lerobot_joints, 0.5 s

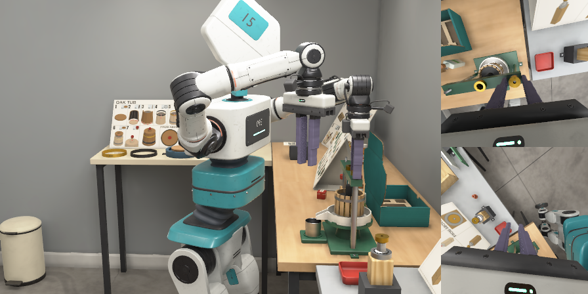R joints 149 53 -124 93 -57 104 -33, 410 -330 352, 0 -1 -100, -93 38 -1, 22. L joints 109 -1 -89 65 -73 99 -94, 476 -46 254, 0 0 -100, 33 -94 0, 40. Torso joints 385. Base. Camera 782 -1581 679, -43 88 -22, 90 44 -1
{"right_j1.pos": 149.2, "right_j2.pos": 52.6, "right_j3.pos": -124.0, "right_j4.pos": 93.5, "right_j5.pos": -56.9, "right_j6.pos": 104.5, "right_j7.pos": -33.3, "right_grip.pos": 17, "left_j1.pos": 109.0, "left_j2.pos": -0.7, "left_j3.pos": -88.7, "left_j4.pos": 64.7, "left_j5.pos": -73.2, "left_j6.pos": 99.0, "left_j7.pos": -93.7, "left_grip.pos": 32, "t1.pos": 384.6, "forward.pos": 0.0, "left.pos": 0.0, "turn_left.pos": 0.0}

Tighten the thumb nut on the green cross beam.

{"right_j1.pos": 149.2, "right_j2.pos": 52.6, "right_j3.pos": -124.0, "right_j4.pos": 93.5, "right_j5.pos": -56.9, "right_j6.pos": 104.5, "right_j7.pos": -33.3, "right_grip.pos": 17, "left_j1.pos": 111.5, "left_j2.pos": -0.7, "left_j3.pos": -92.6, "left_j4.pos": 64.7, "left_j5.pos": -69.3, "left_j6.pos": 96.6, "left_j7.pos": -33.1, "left_grip.pos": 32, "t1.pos": 384.6, "forward.pos": 0.0, "left.pos": 0.0, "turn_left.pos": 0.0}
